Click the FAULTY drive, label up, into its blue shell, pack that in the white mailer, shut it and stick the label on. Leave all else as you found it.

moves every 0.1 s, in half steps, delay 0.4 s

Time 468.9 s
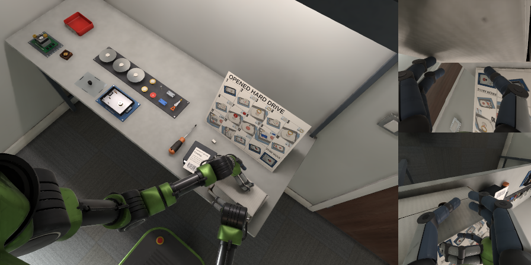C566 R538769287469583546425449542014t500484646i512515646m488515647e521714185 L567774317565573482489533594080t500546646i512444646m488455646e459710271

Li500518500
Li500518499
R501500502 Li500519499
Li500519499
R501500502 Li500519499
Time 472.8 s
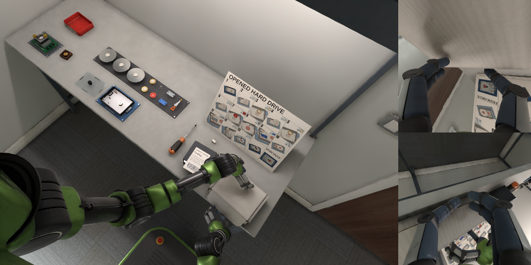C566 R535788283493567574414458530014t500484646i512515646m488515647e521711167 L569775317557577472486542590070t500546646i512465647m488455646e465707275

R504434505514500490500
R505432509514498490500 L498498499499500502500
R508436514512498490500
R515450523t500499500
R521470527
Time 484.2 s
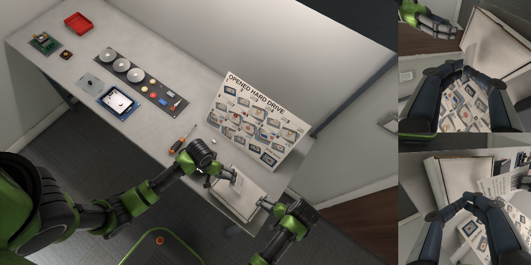C566 R579765287449574544444433549000t500496644i512505646m488504647e539711208 L550753310578557475445582516000t500505642i512494645m488494645e446713266

L510502493498518494500t500477485i500521488
L503500495499508498500
hold
hold
hold
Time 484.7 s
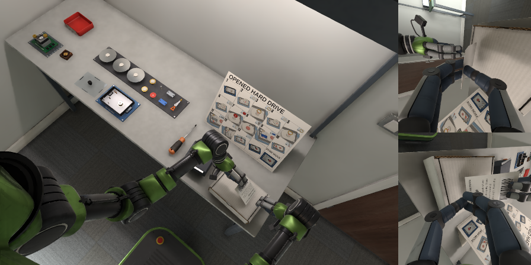C566 R579765287449574544444433549000t500496644i512505646m488504647e539711208 L558755306566550444462586533000t500505642i512494645m488494645e459709277

R493502504 L498506499
R488506508 L498514499
R475512516 L492528502502500501500
R467516522499502498500 L485540507504500505500
R461522529 L479548513510500512500
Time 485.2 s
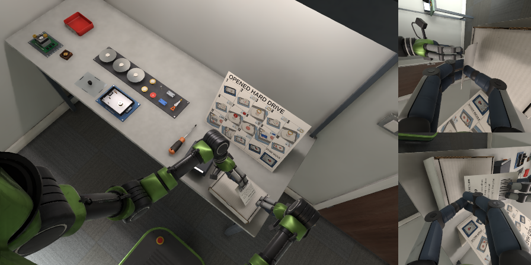C566 R579765287449574544444433549000t500496644i512505646m488504647e539711208 L559755305565550443463587533000t500505642i512494645m488494645e461708278

R461526529 L475550516513500517500t500478486m500522488
R466530525 L481548514520500525500
R474532518 L486542508526498530500
R483530511 L493532504525498528500
R489526505 L494522502519500521500
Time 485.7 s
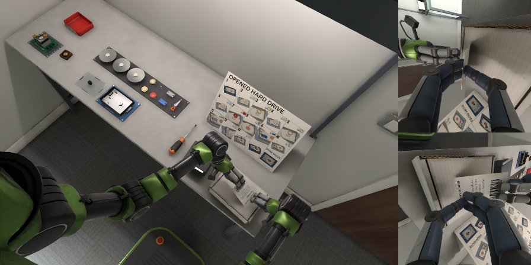C566 R574768292450575544444433549000t500496644i512505646m488504647e538711209 L556763307563554444459584536000t500505642i512494645m488494645e461708278

R494520502 L496510501510500514500
R496514501
R493508504t500499500m500499499
R486506508t500508495i500491496m500490495
R479504515t500518487i500482490m500482489
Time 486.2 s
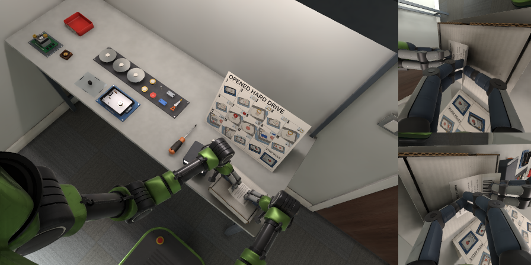C566 R569775296450574544444433549000t500497644i512505646m488504647e537710210 L554771309551573455445568548000t500505643i512494645m488494645e463707277

R472504519t500523483i500478487m500477486
R469502522t500520486i500481489m500480489
R467502522t500515490i500486492m500484492
R472502519t500512494i500489495m500488495
R475504514t500509497i500492497m500492498 L499500498
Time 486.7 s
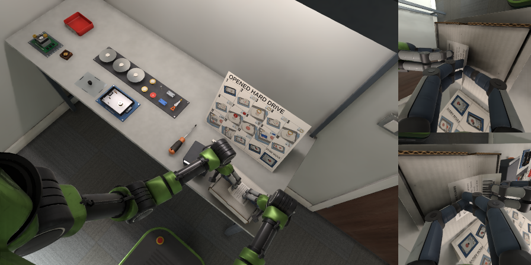C566 R568776298450575544444433549000t500501641i512503645m488502645e537710211 L554772309550574456444567549000t500505643i512494645m488494645e464707277

Rt500505499i500495498m500496500
R489506503t500502500i500498499m500498500
Rt500499502i500501500m500499501
hold
Rt500499501i500499499
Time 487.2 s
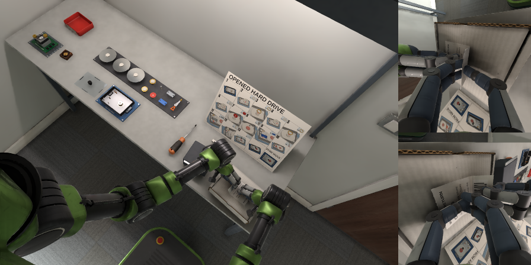C566 R563776302450575545444433549000t500502641i512502645m488500644e536710213 L554772309550574456444567549000t500505643i512494645m488494645e464707277

hold
Ri500498499
hold
hold
Rt500496501i500501500m500501500
hold
